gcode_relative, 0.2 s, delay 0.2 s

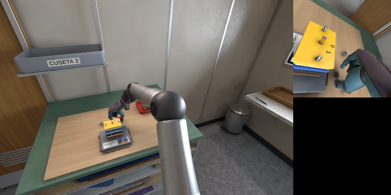R 671 75 52, 0 0 -100, 37 93 0, 20, tips 15 23 125, 15 71 126, 6 44 74, -10 40 66, -22 39 59. Base. Camera 27 123 625, 78 -29 -55, -34 -94 0

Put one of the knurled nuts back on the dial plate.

G91 G1 X0.3 Y0.5 Z-11.7 A0.0 B0.0 C0.0 S19.8
